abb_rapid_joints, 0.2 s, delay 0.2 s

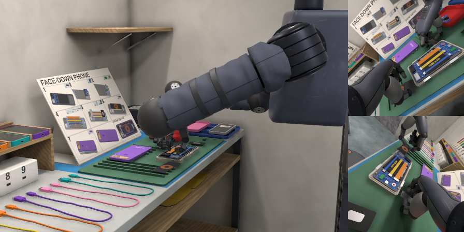R joints 27 42 -24 87 81 -83 -67, 500 -264 851, 0 -1 -100, 12 99 -1, 6, tips 17 32 106, 18 64 107, 7 44 74, -10 40 66, -21 39 60. L joints 63 10 -93 110 23 -91 87, 429 -86 894, 4 -1 -100, -98 22 -4, 4, tips 17 -33 106, 18 -61 108, 7 -43 74, -10 -40 66, -22 -39 59. Torso joints 730. Base. Camera 55 1215 1291, 27 -94 -20, -96 -27 0
T_ROB_R: MoveAbsJ [27.1,41.8,-23.9,87.3,81.0,-83.4,-66.5], vmax, fine, tool0;
T_ROB_R: g_MoveTo 6.2;
T_ROB_R: Set_thumb [17.5,32.5,106.2];
T_ROB_R: Set_index [18.0,63.7,107.3];
T_ROB_R: Set_middle [6.6,43.6,74.1];
T_ROB_R: Set_ring [-9.8,40.1,66.0];
T_ROB_R: Set_little [-21.4,39.0,59.7];
T_ROB_L: MoveAbsJ [63.0,9.7,-92.7,110.3,23.4,-90.5,87.0], vmax, fine, tool0;
T_ROB_L: g_MoveTo 3.8;
T_ROB_L: Set_thumb [17.2,-33.0,106.1];
T_ROB_L: Set_index [18.0,-60.5,107.9];
T_ROB_L: Set_middle [6.6,-43.1,74.2];
T_ROB_L: Set_ring [-9.9,-39.9,66.0];
T_ROB_L: Set_little [-21.6,-39.0,59.3];
Set_torso [730.0];
Set_base [0.0,0.0,0.0];

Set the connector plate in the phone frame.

T_ROB_R: MoveAbsJ [26.9,41.8,-23.9,86.9,80.8,-83.4,-66.9], vmax, fine, tool0;
T_ROB_R: g_MoveTo 2.4;
T_ROB_R: Set_thumb [17.4,34.5,105.1];
T_ROB_R: Set_index [18.8,59.7,105.6];
T_ROB_R: Set_middle [6.7,43.7,68.8];
T_ROB_R: Set_ring [-9.8,40.1,60.8];
T_ROB_R: Set_little [-19.9,39.1,54.5];
T_ROB_L: MoveAbsJ [63.1,9.6,-92.7,110.1,23.5,-90.5,87.0], vmax, fine, tool0;
T_ROB_L: g_MoveTo 4.1;
T_ROB_L: Set_thumb [17.2,-32.7,106.2];
T_ROB_L: Set_index [17.8,-60.2,107.9];
T_ROB_L: Set_middle [6.6,-43.2,74.4];
T_ROB_L: Set_ring [-9.9,-40.0,65.6];
T_ROB_L: Set_little [-21.3,-39.1,58.7];
